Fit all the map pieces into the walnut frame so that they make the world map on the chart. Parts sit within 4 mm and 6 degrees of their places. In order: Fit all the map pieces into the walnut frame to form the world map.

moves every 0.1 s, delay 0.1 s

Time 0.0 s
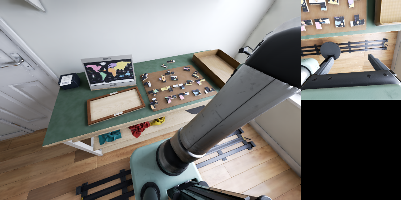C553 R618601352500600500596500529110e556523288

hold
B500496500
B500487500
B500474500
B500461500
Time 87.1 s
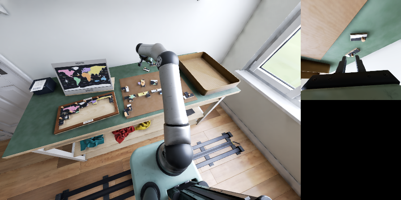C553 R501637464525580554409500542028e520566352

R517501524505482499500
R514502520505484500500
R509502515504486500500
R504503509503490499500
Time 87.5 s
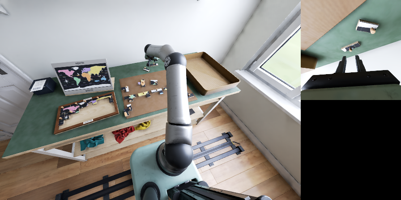C553 R507638472511576564402500518028e530568353

R502505503
R500507500500499500500
R500505500
R501503500
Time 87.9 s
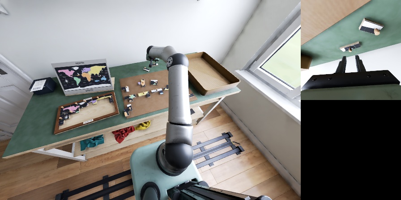C553 R507640473509575565401500514028e531569353

R500502500
hold
hold
hold
R502518513
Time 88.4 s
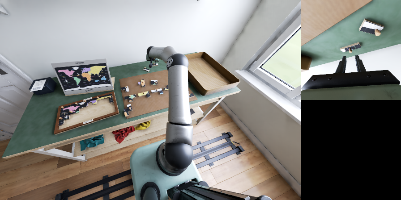C553 R507641473509575565401500514028e531569354

R504533524
R504530521
R502513511
R500504505
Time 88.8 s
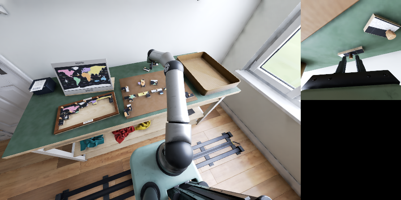C553 R509651481509576565401500514028e528584359

hold
hold
R500500500500500500472
hold
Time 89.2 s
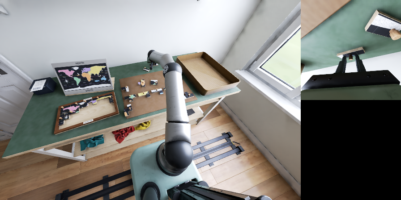C553 R509652482509575565401500514028e528584360

hold
hold
hold
hold
R500488500
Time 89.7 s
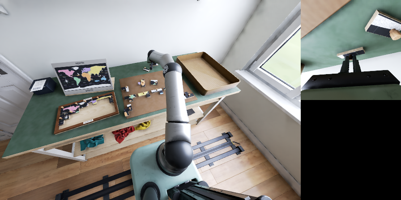C553 R509652482509575565401500514010e528584360

R499477499500501500500
R495474490500506500500
R489479480500510500500
R483481469500512500500
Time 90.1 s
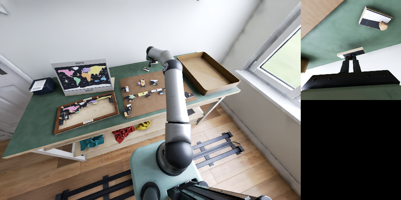C553 R506642477514575564402500522010e526575356

R479484461500513500500
R477489457500513500500e481466480
R476494457499513500500
R476498458499513500500
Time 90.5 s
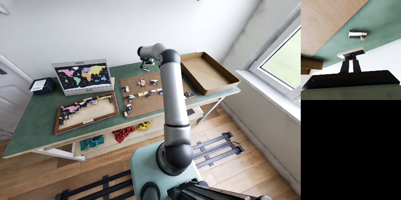C553 R496636459526575561408499540010e517559347

R475499457499513500500
R476499457499513499500
R476499457499513499500
R475499457499513500500
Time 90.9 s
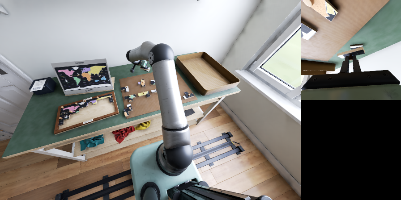C553 R486636440538575554418500557010e507552340

R475499457500512500500
R475500457500512500500
R475501457499513500500
R475500457499513500500
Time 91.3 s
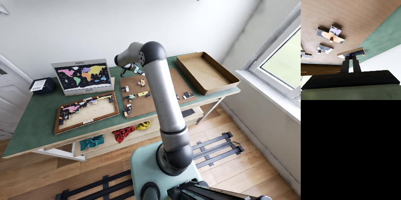C553 R475635421547575546430499572010e499548333

R475500457499513500500
R475501456499513500500e484500493
R474502456499513499500
R474502456499512499500
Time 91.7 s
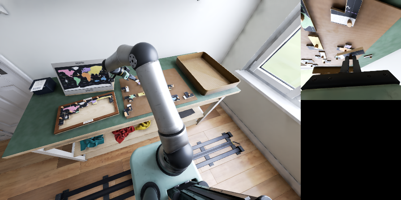C553 R463635402555575536446500584010e491548329

R474502457499512500500
R475502457500513500500
R475502457500513500500
R475502456499513500500
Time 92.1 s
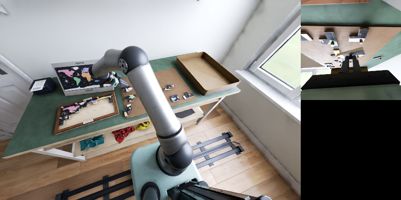C553 R452636382561575525463499593010e483549325

R475502457499513500500
R474503457500512500500
R475504456500512500500
R475506457499513500500
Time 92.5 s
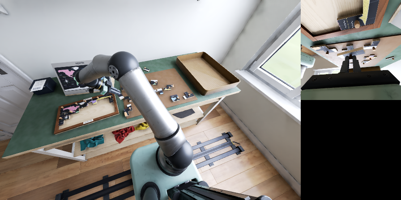C553 R441637363565575513481499598010e475551321

R476509459499513500500
R481513468500511500500
R488514479500508500500
R494513490499505500500
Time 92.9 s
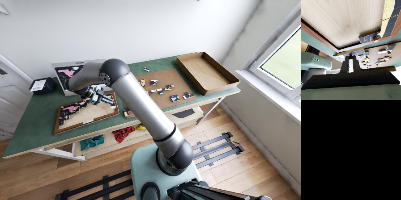C553 R432643348566575502498500600010e468556319

R498511497
R500508500
R501505501
hold
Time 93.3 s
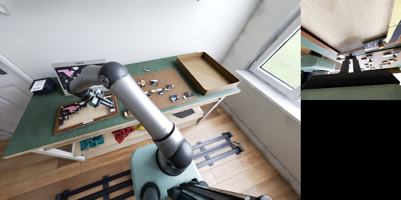C553 R432646348566575500500501600010e467558320

R500501500
hold
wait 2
R500502500
R499504500501501500500
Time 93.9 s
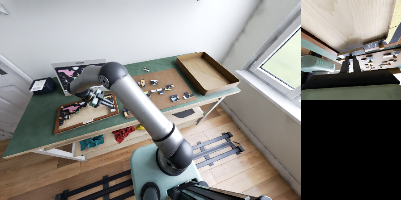C553 R432647347566575500500501600010e467558320

R499505500
R500506499
R500506499
R500504500
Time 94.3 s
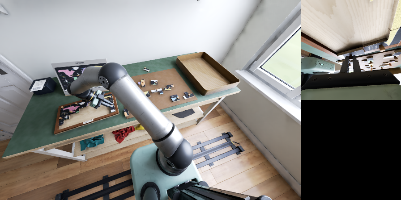C553 R432649347566575500501500600010e466559320

R500502500
hold
hold
R501501500500500500510
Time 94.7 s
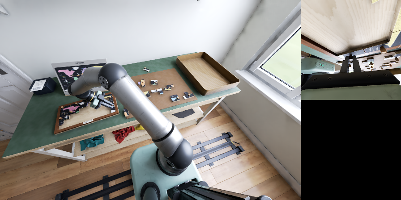C553 R431650347566575500501500600011e466560320

R501501500500500500508
hold
hold
R500493500
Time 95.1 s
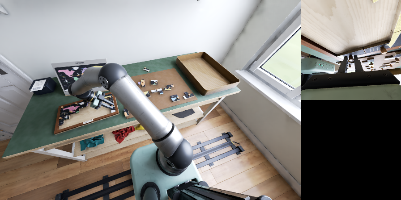C553 R432650347566575500501500600019e466560320

R500482500e506493500
R505477503500501503509
R514480510500501509500
R524486515500501513500
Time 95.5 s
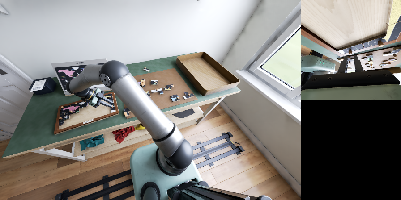C553 R434643348563578499501500600019e473552320

R534492520500501514500
R540496524500501514500
R541498525500501514500
R541499524500501514500
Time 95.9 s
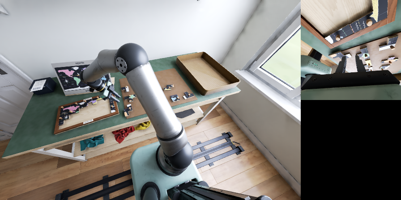C553 R449639358545589499503500600028e492539320

R540500524500502514500
R540501524501502513500
R540503524501501513500
R541504524501501514500
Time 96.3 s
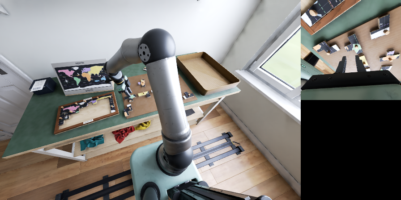C553 R465640367528596499505500600028e505533318

R541506525501501514500
R535506522501501513500
R524505515500501511500
R513505508500501507500
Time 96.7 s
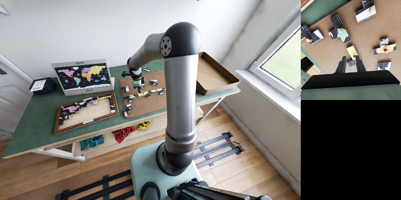C553 R484642378505600500507500600028e522530317

R505508504
R501509501500500501500
R499506500
R500502499
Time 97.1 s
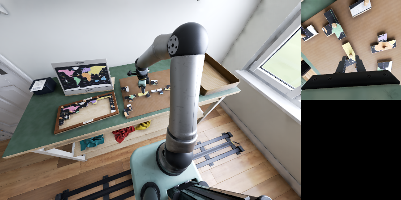C553 R486646380500600500507500600028e523531319

hold
R500500500
hold
hold
R500507500
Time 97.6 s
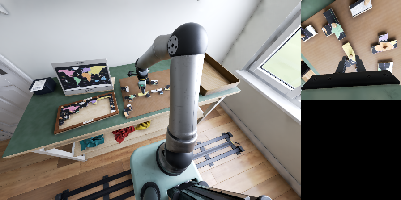C553 R486646380500600500507500600028e523531319

R499514500
R499514501
R500510500
R500506500
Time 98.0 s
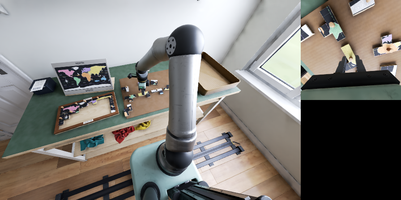C553 R486651380500600500507500600028e522533322

hold
hold
R501499500500500500472
hold
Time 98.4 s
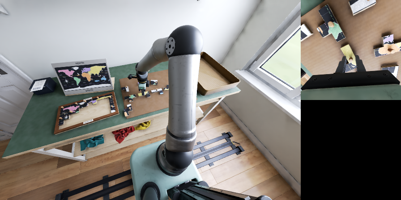C553 R486652380500600500507500600011e522534323

R500500500
hold
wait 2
R500488500
R498476500
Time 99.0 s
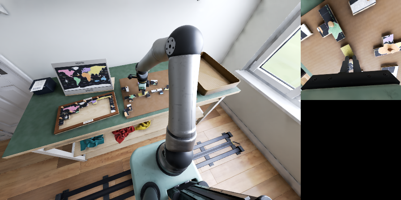C553 R486650380500600500507500600011e523533321

R488475497
R476480494500499500500
R463484492
R454488490500499500500
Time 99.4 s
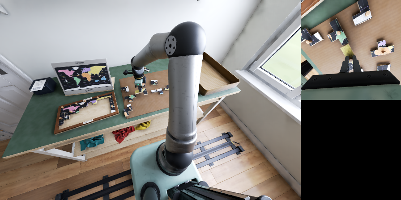C553 R475640378500600500506500600011e519530317

R450493489
R450496488500499500500
R451498489500498500500
R451499489
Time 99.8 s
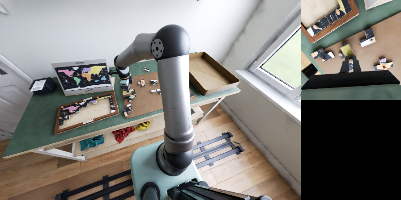C553 R453638373500600500504500600011e509533319

R450500489500499500500
R450501489
R451502489500499501500
R451503488500499501500e474517508
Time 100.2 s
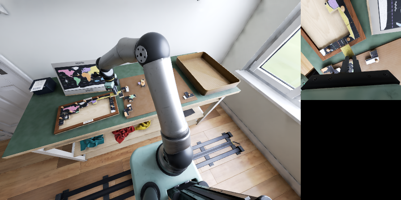C553 R431638368500600500503500600011e497539322

R450506489500499500500
R453509490500499500500
R464512491501499501500
R477514495501499501500
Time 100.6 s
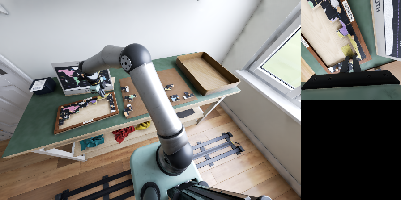C553 R411642363500600500501500600011e485547325

R488513498
R497512499
R501508500
R500504501
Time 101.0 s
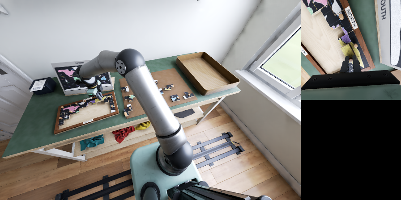C553 R408647363500600500501500600011e482550326

R500502500
hold
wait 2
R500501501
R501503501
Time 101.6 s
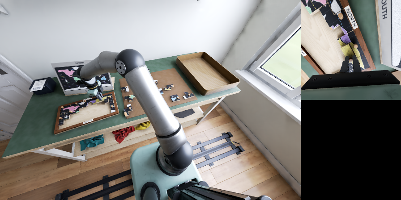C553 R408648363500600500501500600011e482551326

R501505501
R500506500
R499506500
R500505500
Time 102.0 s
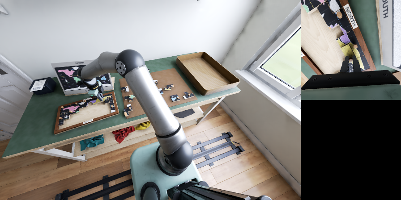C553 R408650363500600500501500600011e481552327

hold
hold
hold
R500500500500500500510
R500500500500500500508
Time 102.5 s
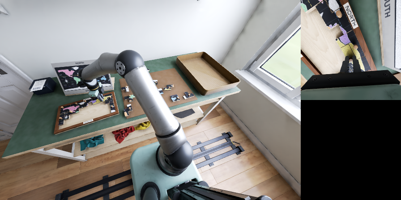C553 R408651363500600500501500600011e481552327

hold
hold
R500494500
R500483500
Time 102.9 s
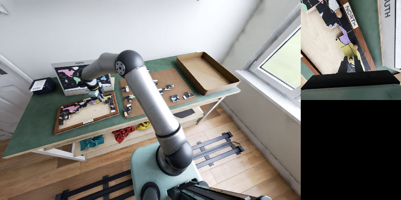C553 R408651363500600500501500600019e481551327

R506478501500498500509
R518482504500494500500
R532488508500492500500
R544492511500491500500
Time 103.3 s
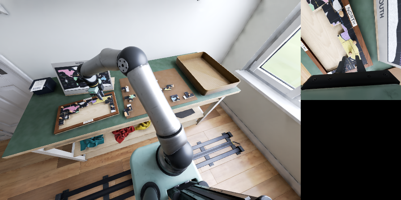C553 R414642364499600500495500600028e489545325

R550495512499491499500
R551496513499491499500
R552497513500491500500
R552498513500491500500
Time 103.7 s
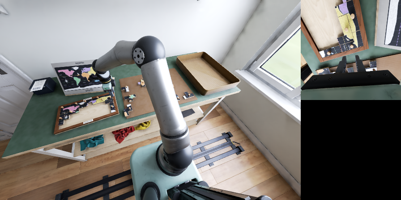C553 R433640369500600500482500598028e500540324

R551498512500491500500
R552499513500491500500
R553499513500491499500
R551501513500491499500e529494497
